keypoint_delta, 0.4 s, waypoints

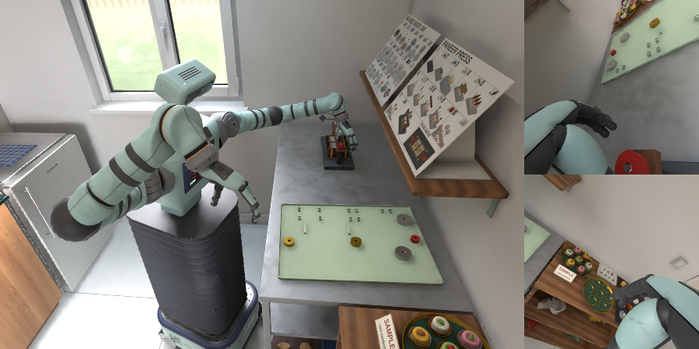R -75 437 512, 0 100 0, 90 0 -44, 81, tips 13 -10 103, 18 89 104, 3 90 105. L 348 750 1286, 0 100 0, -57 0 82, 66, tips 14 2 104, 20 -77 105, 5 -77 105. Base. Camera 874, -2 57 82, 100 4 0

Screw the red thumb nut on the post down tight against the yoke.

R501500501 L515501488509500488492499512t498493501i500500500m500500500 B500500500
